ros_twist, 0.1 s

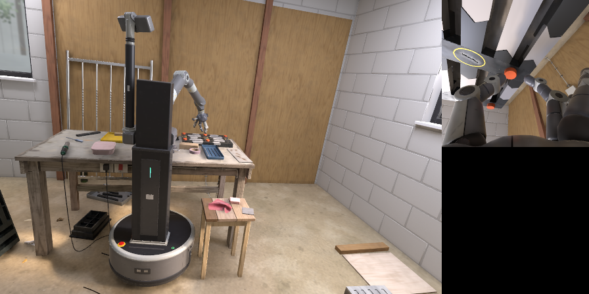R 726 -279 84, 18 -19 -96, 84 54 5, 37, tips 0 -32 176, 30 125 157, 0 29 178, -30 124 157. Base. Camera -1557 -324 600, 96 -6 -28, -3 -99 11

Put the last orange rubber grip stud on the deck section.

twist: {linear: {x: -0.060, y: 0.223, z: -0.001}, angular: {x: 0.12, y: 0.04, z: -0.19}}
gripper: {position: 0.037}
thumb: {thumb_x: 0.000, thumb_y: 0.000, thumb_z: 0.000}
index: {index_x: 0.000, index_y: 0.000, index_z: 0.000}
middle: {middle_x: 0.000, middle_y: 0.000, middle_z: 0.000}
ring: {ring_x: 0.000, ring_y: 0.000, ring_z: 0.000}
cmd_vel: {linear: {x: 0.000, y: 0.000}, angular: {z: 0.00}}
